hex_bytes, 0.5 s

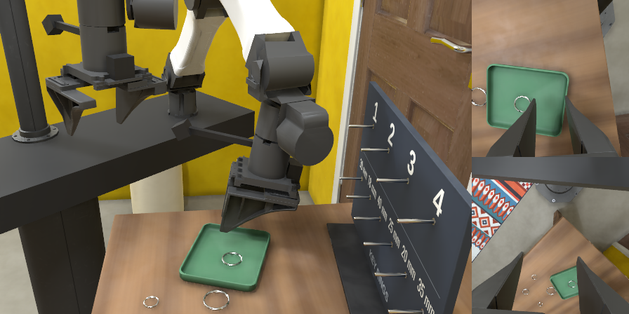R -203 249 629, -4 100 -2, 73 4 68, 75. L -13 394 597, -18 98 -6, 3 7 100, 41. Camera 436, 0 44 90, 100 -1 0

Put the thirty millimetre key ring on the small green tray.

80080080080080080000085CA0A7B58317FB81E766
